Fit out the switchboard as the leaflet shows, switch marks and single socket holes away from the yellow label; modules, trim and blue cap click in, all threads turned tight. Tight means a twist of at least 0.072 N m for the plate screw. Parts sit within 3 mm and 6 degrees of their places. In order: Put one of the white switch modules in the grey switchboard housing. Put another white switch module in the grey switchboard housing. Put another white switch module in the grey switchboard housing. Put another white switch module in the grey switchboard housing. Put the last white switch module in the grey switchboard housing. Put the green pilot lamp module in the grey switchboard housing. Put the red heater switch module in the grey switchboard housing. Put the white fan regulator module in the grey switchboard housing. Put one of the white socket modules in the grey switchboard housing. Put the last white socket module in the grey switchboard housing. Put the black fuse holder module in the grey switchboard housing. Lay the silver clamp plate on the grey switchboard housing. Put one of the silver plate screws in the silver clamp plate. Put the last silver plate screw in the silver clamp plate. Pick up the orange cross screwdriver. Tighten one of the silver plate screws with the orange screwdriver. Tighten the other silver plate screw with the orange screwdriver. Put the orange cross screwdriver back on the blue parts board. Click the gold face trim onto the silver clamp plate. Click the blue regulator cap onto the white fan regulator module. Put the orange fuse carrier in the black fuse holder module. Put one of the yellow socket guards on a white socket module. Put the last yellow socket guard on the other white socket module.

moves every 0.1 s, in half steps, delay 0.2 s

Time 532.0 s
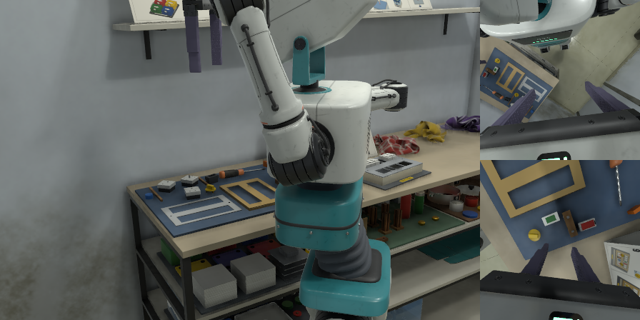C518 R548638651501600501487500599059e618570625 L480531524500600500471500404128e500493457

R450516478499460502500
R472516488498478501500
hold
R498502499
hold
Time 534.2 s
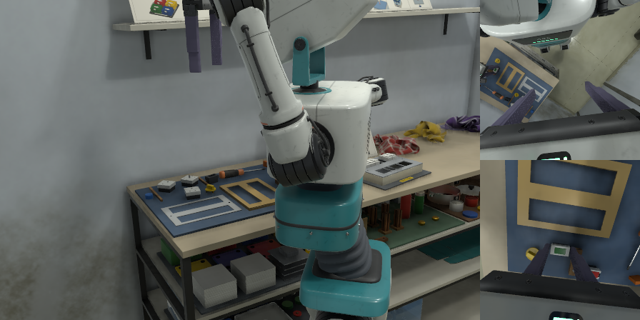C518 R535651646500600500454500589046e608568634 L480531524500600500471500404128e500493458

R500500500500500500490
R500492500500500500490
R500476500
R502454501e506508493
R506432502e511512491
R520432510
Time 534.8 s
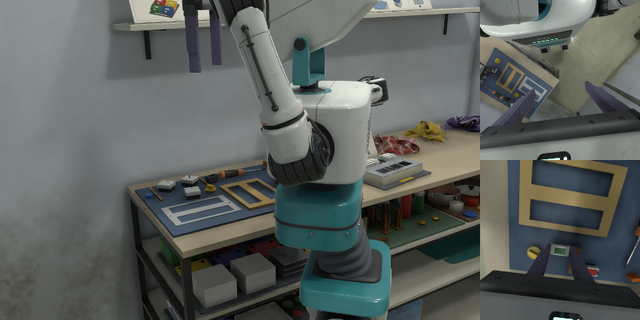C518 R535645646500600500454500589046e609569633 L480531524500600500470500404128e500493457

R545450517
R571472528499496498500
R594490541501494498500e556504443
R607500547500496500500e553508436
R613500549500496500500e550504435
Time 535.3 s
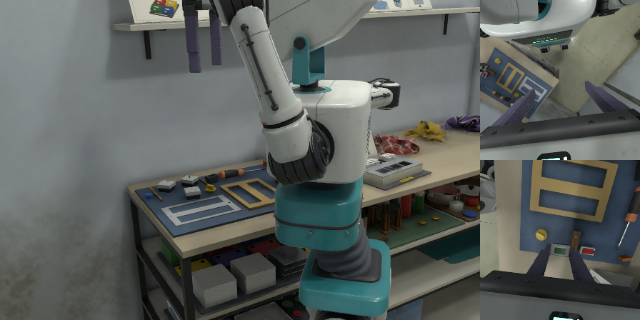C518 R550634652500600500452500588046e620570623 L480531524500600500471500404128e500493457

R614500547501494498500e539500442
R616500547501494498500e531502450
R615500549501494498500e525502457
R614500551
R613500550502496499500
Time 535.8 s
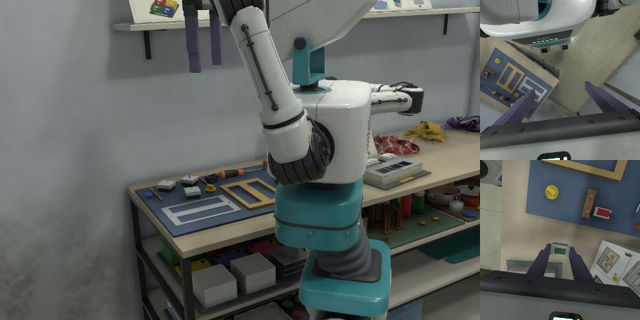C518 R582634665499600499448500585046e630571608 L480531524500600500471500404128e500493457

R613500549502494499500e505498489
R615500549501494498500e501500498
R614502551501494498500e495496511
R607502549503494497500
R594504543503496497500
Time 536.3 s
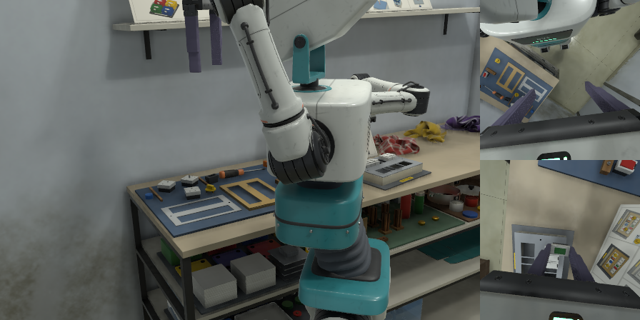C518 R613634678499600499444500583046e631570606 L480531524500600500471500404128e500492457

R572508533501496498500
R544518521
R521518512
R507508506
R499500504502500499500
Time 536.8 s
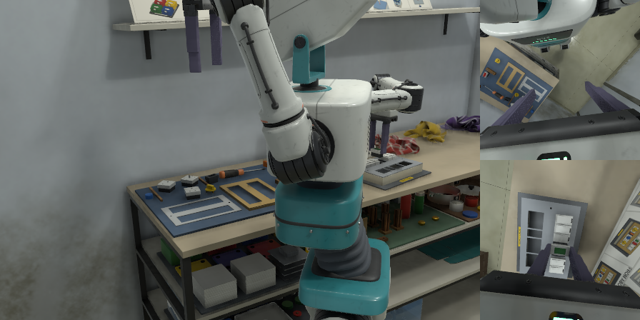C518 R630637685499600499442500581046e628570610 L480531524500600500471500404128e500492457

hold
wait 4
R500500500
R500502500
R498512499500498500500
R499520498
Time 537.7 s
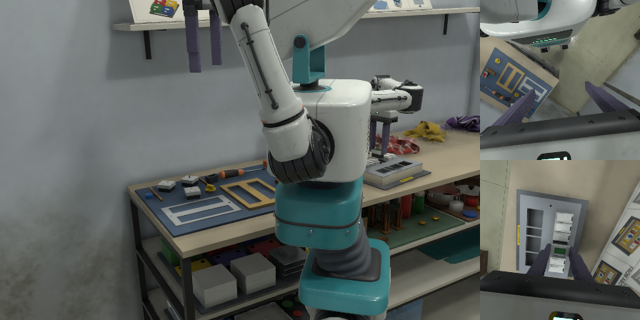C518 R630637686500600500442500581046e629570610 L480531524500600500471500404128e500492457

R499520498
R500514500
R500510500e499512504
R500510500
R500508500
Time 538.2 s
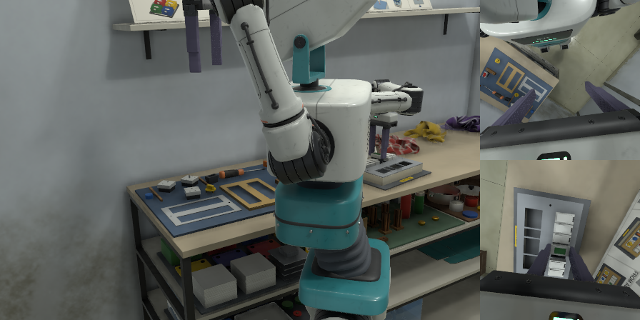C518 R630642685500600500441500581046e629571610 L480531524500600500471500404128e500492457

R502506501
hold
hold
hold
R500506500
R500514500
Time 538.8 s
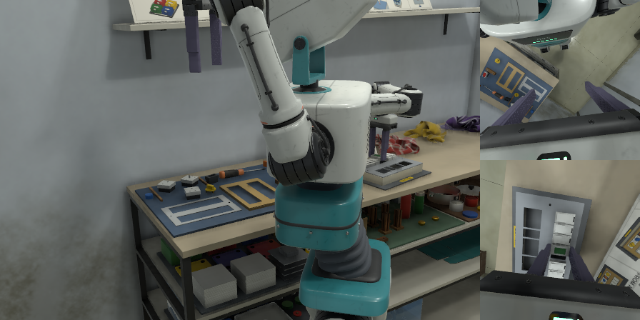C518 R630643685500600500441500581046e628573610 L480531524500600500471500404128e500493457

R500524500
R500530500
R500526500
hold
R500508500
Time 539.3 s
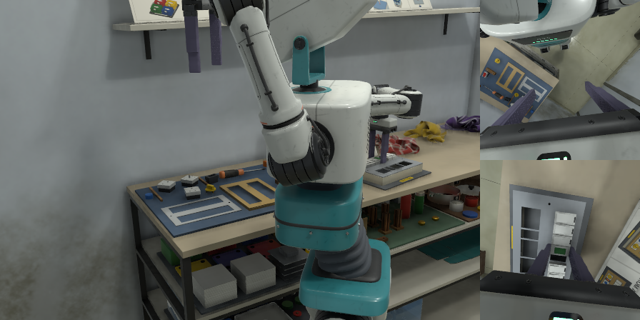C518 R630646685500600501441500581046e628574610 L480531523500600500471500404128e500493457

R500500500
R500498500
hold
hold
R500498500500500500513
hold
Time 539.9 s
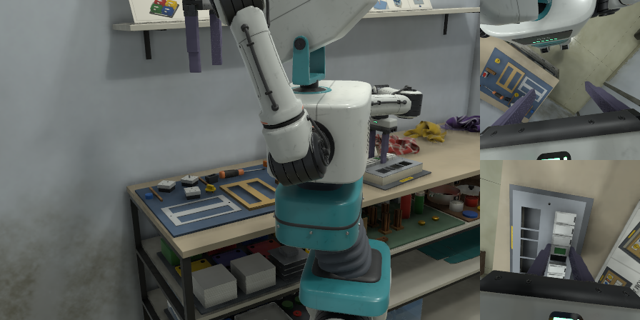C518 R630646685500600500441500581046e628574610 L480531524500600500471500404128e500493457

hold
hold
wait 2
R500492500
R498474499
R486464498
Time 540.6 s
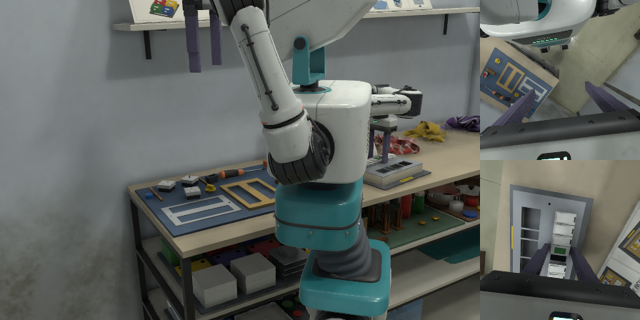C518 R630645685500600500441500581059e628573610 L480531524500600500471500404128e500493457

R464466494500502500500e504494495
R434476490500504500500
R402488487500506500500
R382498483498506499500e496500507
R370502482498506501500e488506520 Le500500500
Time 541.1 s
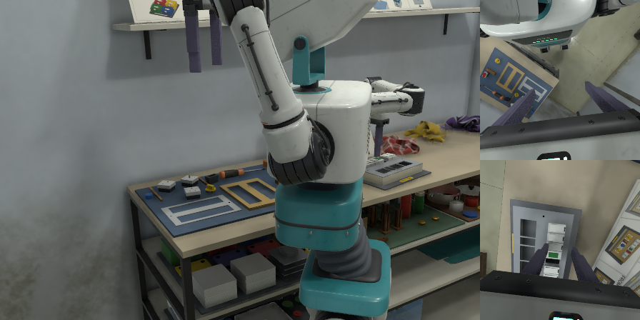C518 R616638684500600501443500582059e629571609 L480531524500600500471500404128e500493457

R368500481499508502500e481510530
R368500481499508502500e478504533
R368502481499508502500e469504545
R366500481499506502500e460500553
R368500481499506502500e453496557
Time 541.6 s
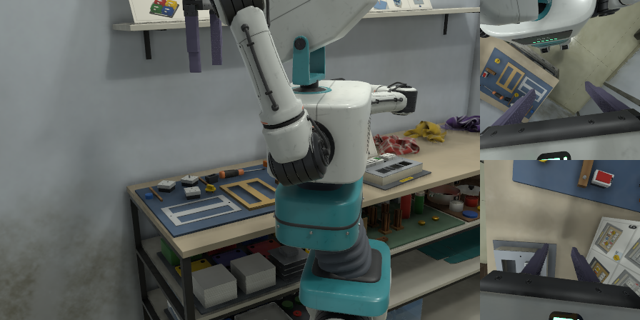C518 R580638679501600501449500586059e624572617 L480531524500600500471500404128e500493457

R368500481499508502500e446494560
R374500483499508502500e440498558
R384502484499506502500e434496556
R406506486499504502500e444494542
R438516491499504502500
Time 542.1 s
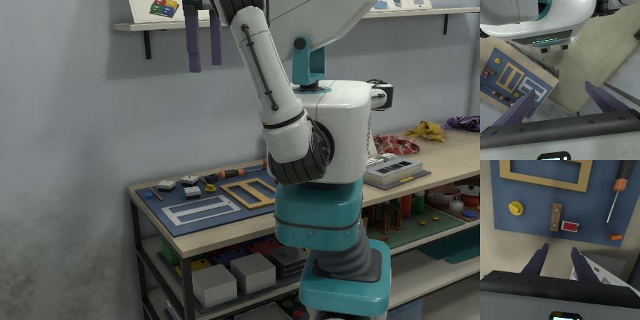C518 R545638674501600500455500589059e608571633 L480531524500600500471500404128e500493457

R466516497
hold
R498502499
hold
hold
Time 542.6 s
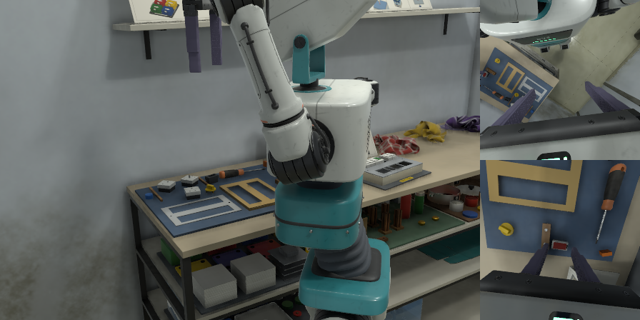C518 R536641673500600500456500590059e603570637 L480531524500600500471500404128e500492457

hold
R500500500500500500493
hold
hold
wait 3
R500512500
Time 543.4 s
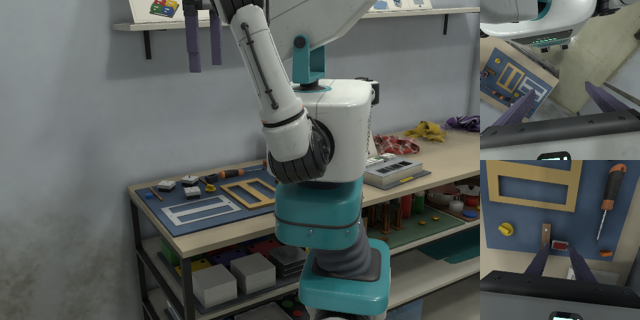C518 R536641672500600500456500590052e603570637 L480531524500600500471500404128e500492457

R500536500
R500548500
R500540500
R500524500
R500510500
